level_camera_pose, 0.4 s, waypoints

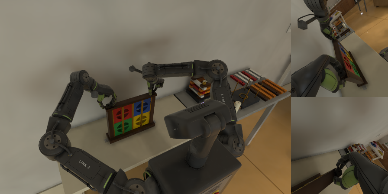R 75 696 854, 0 100 0, 43 0 90, 31, tips 14 23 124, 24 69 125, 6 70 125, -10 41 59, -22 40 54. L -160 695 725, 0 100 0, -82 0 -57, 32, tips 16 -24 124, 23 -72 125, 6 -70 125, -10 -41 60, -22 -40 53. Base. Camera 1736, 3 66 75, 100 -5 0
R519674463500600500543500590031t500500500i500500500m500500500r500500500l500500500 L460674431500600500418500443032t500500500i500500500m500500500r500500500l500500500 B500500500

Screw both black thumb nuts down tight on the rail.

R519674463500600500472500596031t501500500m500501500r500499505l501498506 L461674431501600500482500402031i500502500r500501505l501501506
